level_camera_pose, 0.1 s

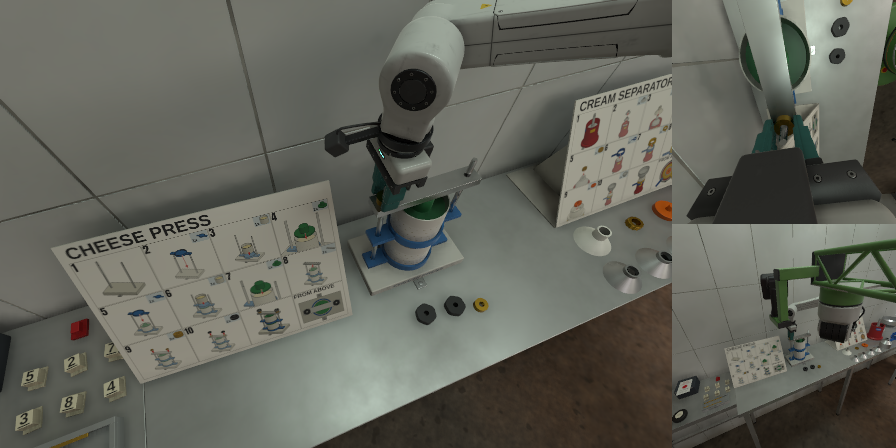R 81 411 333, -3 100 6, 35 7 -93, 27. Base. Camera 668, 0 83 56, 100 0 0
R520603333497600506535507407027 B500500500

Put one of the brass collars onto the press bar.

R520603333497600506535507407001
